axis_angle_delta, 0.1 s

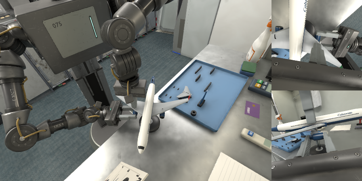R 489 30 82, 71 69 18, 69 -72 3, 35. L 489 35 134, 0 0 -100, -73 -68 0, 0. Base. Camera 807 -120 574, -61 33 -72, 57 81 -11

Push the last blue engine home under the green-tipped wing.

right position: 0.0 0.0 0.3; rotation: 0.68 0.35 -0.64 0.4; gripper: 0.0
left position: 0.0 0.0 -0.4
base: 0.0 0.0 0.0
